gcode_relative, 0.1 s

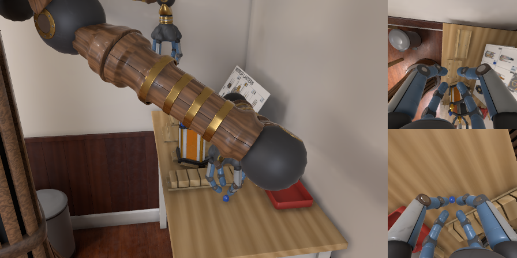R 512 -266 55, 0 0 -100, 29 96 0, 32, tips 0 -25 178, 27 0 179, 0 27 179, -27 0 179. L 677 345 301, 0 -1 -100, 92 40 0, 39, tips 0 29 179, 29 0 179, 0 -29 179, -29 0 178. Camera -122 -893 694, 55 71 -44, 80 -60 3

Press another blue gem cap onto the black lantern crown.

T1 G91 G1 X0.0 Y0.0 Z0.0 A0.0 B0.0 C0.0 S34.0
T1 M100 (thumb) 0.0 -1.0 0.8
T2 G91 G1 X0.0 Y0.0 Z0.0 A0.0 B0.0 C0.0 S39.1
